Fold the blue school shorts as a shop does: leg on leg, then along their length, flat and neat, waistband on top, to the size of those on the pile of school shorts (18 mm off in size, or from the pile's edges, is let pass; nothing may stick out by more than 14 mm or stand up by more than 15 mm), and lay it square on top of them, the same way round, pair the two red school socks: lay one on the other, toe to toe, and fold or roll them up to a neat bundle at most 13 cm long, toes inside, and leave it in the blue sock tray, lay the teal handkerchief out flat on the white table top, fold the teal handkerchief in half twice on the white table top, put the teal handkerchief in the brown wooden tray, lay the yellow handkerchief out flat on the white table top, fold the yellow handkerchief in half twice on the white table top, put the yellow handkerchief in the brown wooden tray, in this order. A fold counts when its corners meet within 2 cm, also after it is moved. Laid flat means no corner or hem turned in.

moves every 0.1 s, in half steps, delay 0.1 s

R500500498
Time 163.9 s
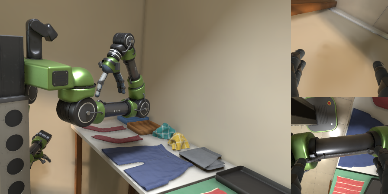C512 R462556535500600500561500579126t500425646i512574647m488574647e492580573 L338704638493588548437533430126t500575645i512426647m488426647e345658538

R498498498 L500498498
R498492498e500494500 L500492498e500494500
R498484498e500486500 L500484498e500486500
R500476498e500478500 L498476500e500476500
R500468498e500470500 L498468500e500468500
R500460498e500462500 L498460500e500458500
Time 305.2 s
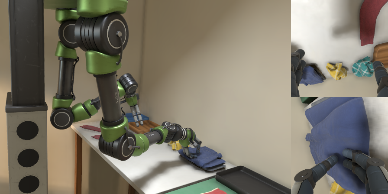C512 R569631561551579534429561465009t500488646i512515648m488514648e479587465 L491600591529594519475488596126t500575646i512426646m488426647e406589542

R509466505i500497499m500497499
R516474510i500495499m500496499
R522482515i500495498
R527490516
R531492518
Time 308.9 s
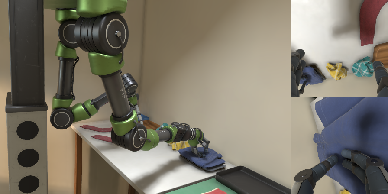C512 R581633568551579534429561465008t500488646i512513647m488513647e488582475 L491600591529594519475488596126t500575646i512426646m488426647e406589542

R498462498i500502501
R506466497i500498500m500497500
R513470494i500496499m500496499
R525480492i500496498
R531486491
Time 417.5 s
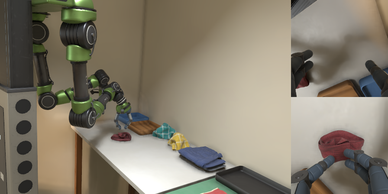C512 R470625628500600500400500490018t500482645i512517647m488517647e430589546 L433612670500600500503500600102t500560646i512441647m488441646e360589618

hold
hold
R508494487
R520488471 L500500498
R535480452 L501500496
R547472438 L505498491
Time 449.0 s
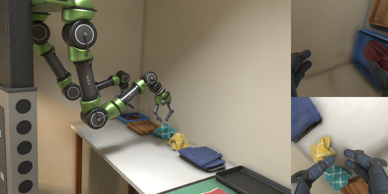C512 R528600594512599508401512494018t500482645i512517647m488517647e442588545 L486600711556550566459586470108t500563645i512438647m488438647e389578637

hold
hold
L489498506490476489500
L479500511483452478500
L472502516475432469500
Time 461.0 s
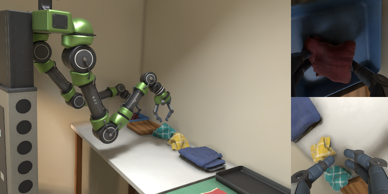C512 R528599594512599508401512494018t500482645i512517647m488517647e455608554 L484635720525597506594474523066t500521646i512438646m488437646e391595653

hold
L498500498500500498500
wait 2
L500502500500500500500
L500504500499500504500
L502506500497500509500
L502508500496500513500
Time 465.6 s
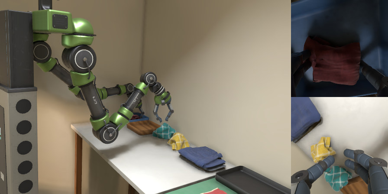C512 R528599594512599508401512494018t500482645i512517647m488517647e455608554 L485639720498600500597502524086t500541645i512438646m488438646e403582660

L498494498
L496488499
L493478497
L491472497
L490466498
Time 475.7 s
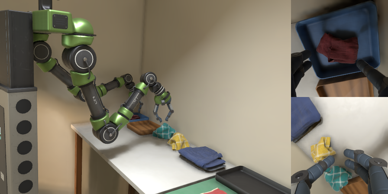C512 R528599594512599508401512494018t500482645i512517647m488517647e455608554 L482622720499600500597501524087t500542645i512438647m488438646e402584659

L504480463
L507476452
L508472446500500498500
L508472444
L505476451
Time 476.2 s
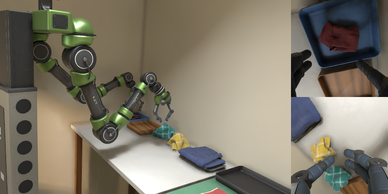C512 R528599594512599508401512494018t500482645i512517647m488517647e455608554 L483617711500600500597500524087t500542645i512438647m488438646e402586656

L504482463
L503488477
hold
hold
hold
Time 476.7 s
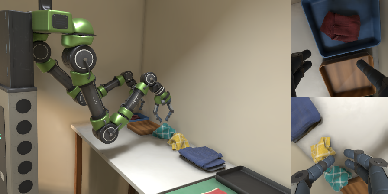C512 R528599594512599508401512494018t500482645i512517647m488517647e455608554 L484615705500600500597500524087t500542645i512438647m488438646e402588652

L497498505502500498500t500514500i500506500m500506500
L496500513501498496500t500516500i500504500m500504500
L493502523503496493500t500513500
L492504529503494493500
L493504531503494491500
L493504533503492491500
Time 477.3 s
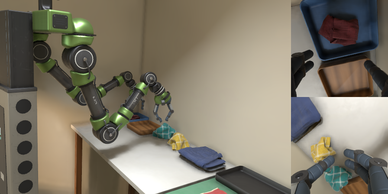C512 R528599594512599508401512494018t500482645i512517647m488517647e455608554 L484615708503600501597497526099t500558645i512442646m488442646e401589653

L491506534502492490500
L491506534502492490500
L493510531504492489500
L493510531504490489500
L492516529504490487500
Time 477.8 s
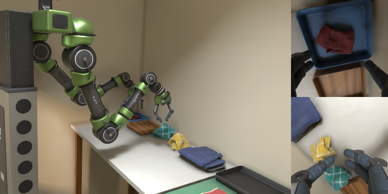C512 R528599594512599508401512494018t500482645i512517647m488517647e455608554 L483617716510599503595490531099t500558646i512442646m488442646e398590655

L492518526504490487500
L493526517
L494528513
L496532511
L495532509
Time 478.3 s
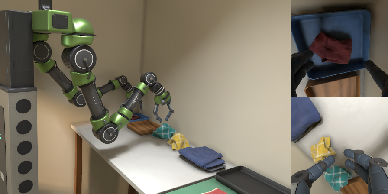C512 R528599594512599508401512494018t500482645i512517647m488517647e455608554 L482621721516598506592483536099t500558646i512442646m488442646e395592655

L497534507
L496534503
L498534500
L498534500
L498534498
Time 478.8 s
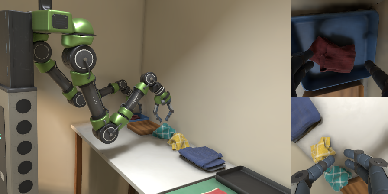C512 R528599594512599508401512494018t500482645i512517647m488517647e455608554 L482629722516598506592482536099t500558646i512442646m488442646e394593654

L498534498
L498530498
L498520500
L498512498
L498504498
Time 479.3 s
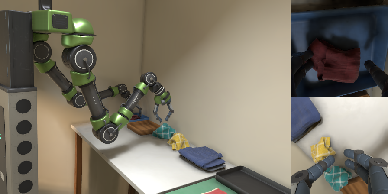C512 R528599594512599508401512494018t500482645i512517647m488517647e455608554 L481636722516598506592483536099t500558646i512442646m488442646e393593654

hold
hold
Lt500486501
hold
Lt500486501
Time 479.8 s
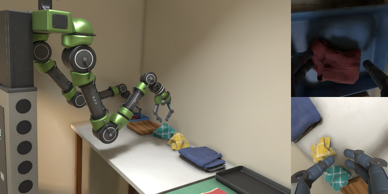C512 R528599594512599508401512494018t500482645i512517647m488517647e455608554 L481636722516599506592483536092t500551646i512442646m488442646e393593654

Lt500489500
Lt500490500
Lt500490500
Lt500491501
Lt500492500
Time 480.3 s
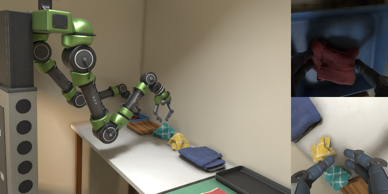C512 R528599594512599508401512494018t500482645i512517647m488517647e455608554 L481636722516599506592483536075t500534647i512442646m488442646e393593654

Lt500491500
Lt500491500
Lt500491500
Lt500491499
Lt500490498
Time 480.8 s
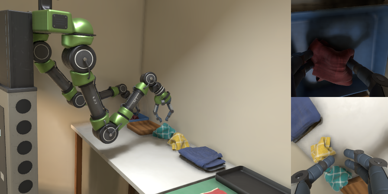C512 R528599594512599508401512494018t500482645i512517647m488517647e455608554 L481636722516599506592483536062t500521647i512442646m488442646e393593654

hold
hold
hold
hold
hold
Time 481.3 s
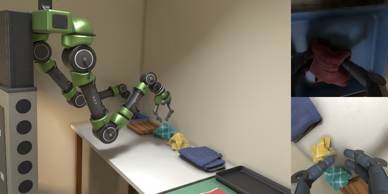C512 R528599594512599508401512494018t500482645i512517647m488517647e455608554 L481636722516599506592483536054t500513645i512442646m488442646e393593654

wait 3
L500504498500500500500
L500504500498500502500
L500506500497500507500
L500508500497500509500
L500508498498500510500
L500508498498500510500
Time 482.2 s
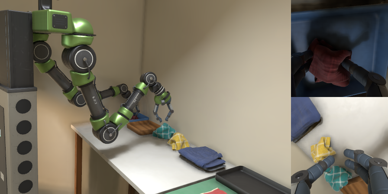C512 R528599594512599508401512494018t500482645i512517647m488517647e455608554 L482637723512599505592487536054t500513645i512442646m488442646e395591655

L500508500496500511500
L500508500496500511500
L500508500495500509500
hold
hold
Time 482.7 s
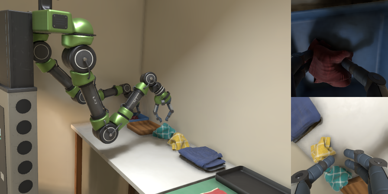C512 R528599594512599508401512494018t500482645i512517647m488517647e455608554 L482638723504600502593496537053t500512645i512442646m488442646e399587658

hold
L496504499500500500500
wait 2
L496498499
L496494499
L496486499
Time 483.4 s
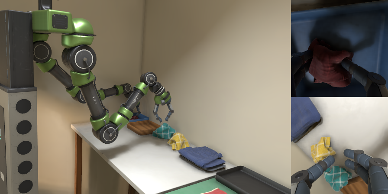C512 R528599594512599508401512494018t500482645i512517647m488517647e455608554 L482638723503600501593497537053t500512645i512442646m488442646e400586658

L498476498
L498470498
L495466497
L495468497
L495468497
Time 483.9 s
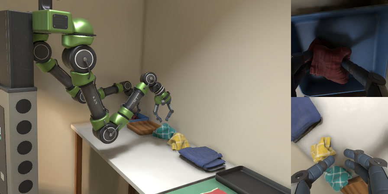C512 R528599594512599508401512494018t500482645i512517647m488517647e455608554 L482633723503600501593497537053t500512645i512442646m488442646e399587658

L495468497
L495468497
L495468497
L495468497
L496468499
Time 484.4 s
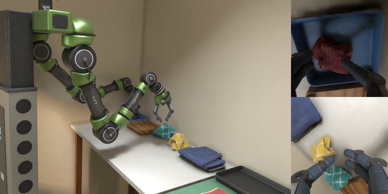C512 R528599594512599508401512494018t500482645i512517647m488517647e455608554 L481627722503600501593497537053t500512645i512442646m488442646e399587658

L496468499
L496472499
L495478497
L498486498
L498492498
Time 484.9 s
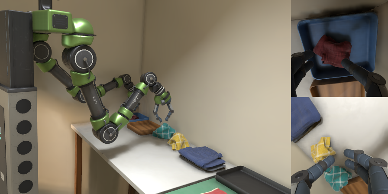C512 R528599594512599508401512494018t500482645i512517647m488517647e455608554 L481621722503600501593497537053t500512645i512442646m488442646e400586658

hold
L498498498
hold
R498498500t500497500i500503500m500503500 L497498496t500512501i500520500m500520500
R503500508t500488500i500512500m500512500 L496488486502502500500t500533500i500511500m500511500
R511500519500496500500t500481500i500520500m500519500 L494474471502506500500t500535501i500499500m500498500
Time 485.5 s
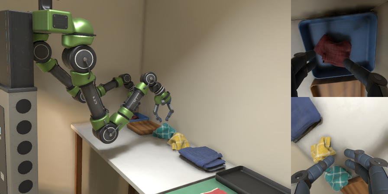C512 R528599595512599508401512494021t500480645i512518647m488519647e455608554 L481620722503600501593497537050t500519646i512452647m488452647e400586658

R519504533500494500500t500476500i500525500m500525500 L501462443504512497500t500536499i500485500m500485500
R525506547500492500500t500474500i500527500m500527500 L512458419504516497500t500523499
R528508554500492500500t500481500 L528458403504518497500
R527508557498492500500m500511499 L535464400502520498500
R525508555500492498500 L545470398502520498500
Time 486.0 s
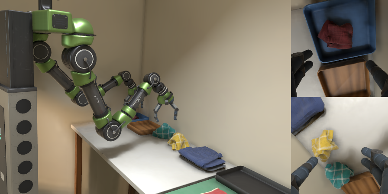C512 R533601603511599508401512489088t500447646i512552647m488552647e458606558 L483613708505600503596494527104t500561646i512440647m488440647e399590653

R522510551500492498500 L549478399502520498500
R519508548500492498500 L553482399502518500500
R517508546500492498500 L554484401502516500500
R515508544500494498500 L556486401502516498500
R515510542500494500500 L556488404502514498500
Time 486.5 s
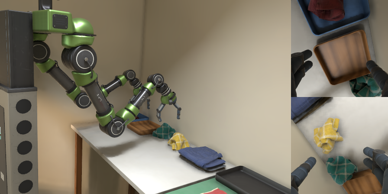C512 R538603614511599507402512483092t500445646i512554647m488554647e461603563 L494609686506600505599493514105t500562646i512440647m488440647e404591644

R512508537 L548490416502512498500
R508504529500496500500 L539492435502508498500
R505502517 L522494460
L509496480500504500500
hold
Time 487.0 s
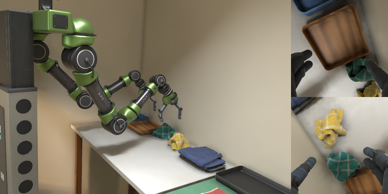C512 R540605621511599507403512481092t500445646i512554647m488554647e463601567 L504607671508600505599492507105t500562646i512440647m488440647e409589638

hold
hold
hold
R489498506502498498500t500502500i500497500m500497500 L484500500t500497500i500503500m500503500
R480498515501496496500t500511500i500489500m500488500 L467500499500502500500t500488500i500511500m500512500
R468500527501492494500i500489500m500488500 L445502498500504500500t500488500i500511500m500512500
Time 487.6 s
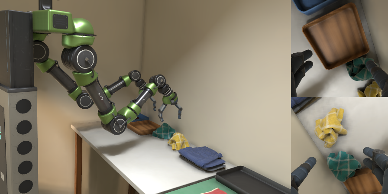C512 R540605621511599508403513480089t500446646i512552647m488553647e463601567 L503607671507600505600492506102t500560646i512441647m488441647e409589637

R459502535501488492500t500511500i500489500m500488500 L431500498498506502500t500488500i500511500m500512500
R453506539503486491500t500511500i500488500m500488500 L420504496498508502500t500488500i500511500m500512500
R454508541503486491500t500512500i500488500m500488500 L418504492498510502500t500488500i500512500m500512500
R456510541503486491500t500512500i500488500m500488500 L420508490498510502500t500490500i500512500m500510500
R460514541503486491500t500512500i500488500m500488500 L421508486499508504500t500496500i500503500m500503500
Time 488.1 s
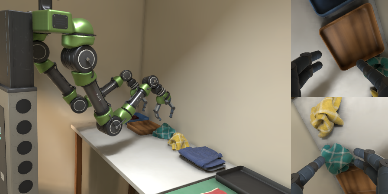C512 R532606629516598510406519472052t500465646i512534647m488533647e458603567 L488608670507600504600493500063t500540646i512460647m488461647e400597636

R464516540503486491500t500503499i500497499m500498499 L420510482496510503500t500497500i500502500m500503500
R466518540503486491500t500509497i500493498m500493498 L420512480492510499500t500496499i500503499m500503499
R468522539501488492500t500502500i500499500m500499500 L422516477487512496500t500490498i500509499m500508499
R471526539501488492500t500507499i500494500m500495500 L424520477483514494500t500498500i500502500m500502500
R473534536499490492500t500501501i500499501m500499501 L425524475481514493500t500503501m500499501
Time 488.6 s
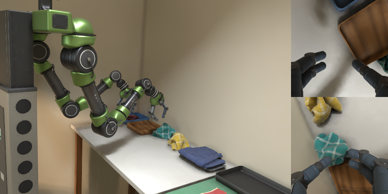C512 R524610638521597513410525463032t500475645i512525646m488524646e452606566 L471611666508600499599492493046t500531644i512468646m488468646e388604634

R475538534499490492500t500503500i500497500m500497500 L427528475480514491500
R475542532499490492500t500509497i500493498m500493498 L431532472480514491500
R478544528501490492500t500499500i500500501m500500501 L433534472480512491500m500499500
R481540521501492494500t500496501i500502501m500502501 L443530474483512493500
R486532514499494496500 L457524480487508494500
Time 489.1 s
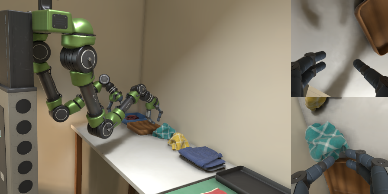C512 R520619645526596514415530456023t500480644i512520646m488520646e447607565 L456617660513598483598484485053t500536646i512466647m488466647e373610630

R491516509 L476514487
R497508505 L489506494
L497500496
hold
hold
hold
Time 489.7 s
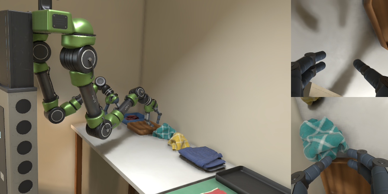C512 R518622647527595514416530454029t500476645i512522647m488522647e446608564 L452620658515597479597481483053t500536646i512466647m488466647e368612627

hold
R499498496
R501498496
hold
R500498498
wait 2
R498504500
R498512500
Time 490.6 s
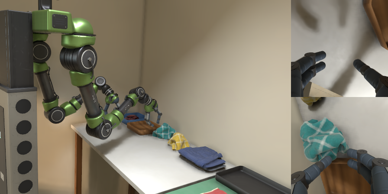C512 R519622647527595514416530454029t500476645i512522647m488522647e446608564 L452620658515597479597482483053t500536646i512466647m488466647e368612627

R498522500
R498530500
R498534500
R498536500
R500534500
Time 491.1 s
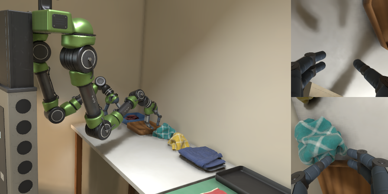C512 R519627647527595514416530454029t500476645i512522647m488522647e445609563 L452620658515597479597482483053t500536646i512466647m488466647e368612627

R500534500
R500536500
R500534500
R500530498
R500522498
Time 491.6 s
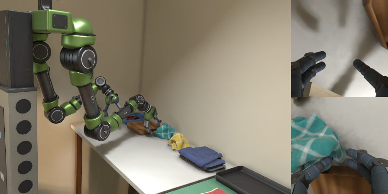C512 R519635647527595514416530454029t500476645i512522647m488522647e444609561 L452620658515597479597482483053t500536646i512466647m488466647e368612627

hold
hold
R498500500
hold
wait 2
R500498498t500504500i500494500m500495500
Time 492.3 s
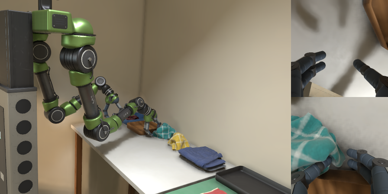C512 R519638648527595514416530454029t500476645i512522647m488522647e443609561 L452620658515597479597482483053t500536646i512466647m488466647e368612627

hold
Rt500504500i500494500m500495500
Rt500504501i500494500m500495500
Rt500504500i500494500m500495500
Rt500505500i500494500m500495500
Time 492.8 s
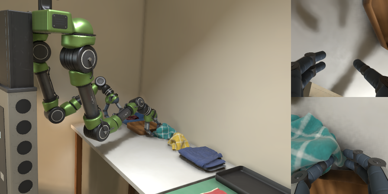C512 R519638647527595514416530454017t500482646i512514647m488516647e443609561 L452620658515597479597482483053t500536646i512466647m488466647e368612627

Rt500506500i500494500m500495500
Rt500505500i500494500m500495500
Rt500505500i500494500m500494500
Rt500506500i500494500m500494500
Ri500493500m500494500
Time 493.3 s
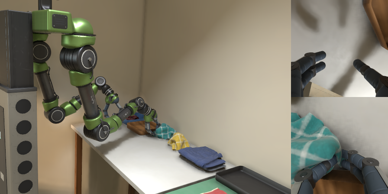C512 R519638647527595514416530454001t500489646i512506647m488509647e443609561 L452620658515597479597482483053t500536646i512466647m488466647e368612627

Rt500506499i500494499m500494499
Rt500507499m500493499
Rt500507497i500493497m500495498
Rt500513494i500488495m500491496
Rt500519490i500484492m500486493
Rt500520490i500483491m500486493
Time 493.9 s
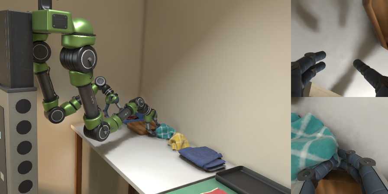C512 R519638647527595514416530454000t500491647i512504648m488504647e443609561 L452620658515597479597482483053t500536646i512466647m488466647e368612627

Rt500519490
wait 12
R498488498
R497474496
R495456493
R494442489
R494434485
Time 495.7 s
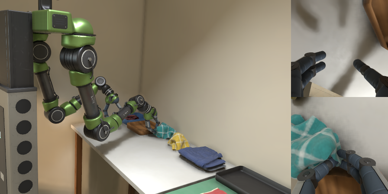C512 R518634647527595514416530454000t500492646i512504648m488504647e444609561 L452620658515597479597482483053t500536646i512466647m488466647e368612627

R491432483
R489434481501502496500
R489434479503502493500
R488434477505504491500
R488436474507504491500
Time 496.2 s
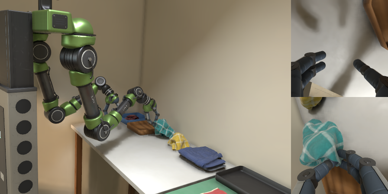C512 R517619643529594515417533456000t500492646i512504648m488504647e444609561 L452620658515597479597482483053t500536646i512466647m488466647e368612627

R486438472506504489500
R485438470504504489500
R485438470504502489500
R485438470505502491500
R485440468505502491500
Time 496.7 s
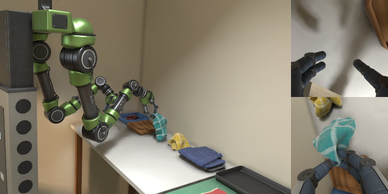C512 R514606638537591518419541459000t500492646i512504648m488504647e442610559 L452620658515597479597482483053t500536646i512466647m488466647e368612627

R485442470505504491500
R488450474
R491460479501502494500
R494476487
hold
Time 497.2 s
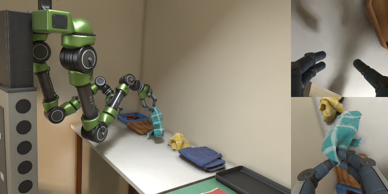C512 R512595632542589520420546462000t500492646i512504648m488504647e441611558 L452620658515597479597482483053t500536646i512466647m488466647e368612627

R497496496
hold
hold
hold
hold
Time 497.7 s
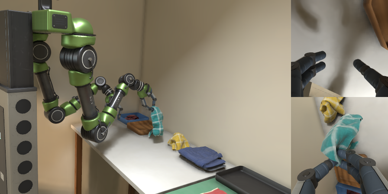C512 R512595632542588520420547462000t500492646i512504648m488504647e441611558 L452620658515597479597482483053t500536646i512466647m488466647e368612627

hold
hold
hold
hold
hold
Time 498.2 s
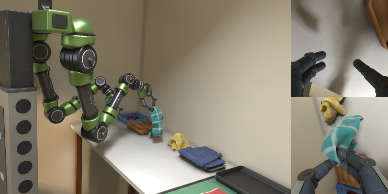C512 R512595632542588520420547462000t500492646i512504648m488504647e441611558 L452620658515597479597482483053t500536646i512466647m488466647e368612627

hold
hold
hold
hold
hold
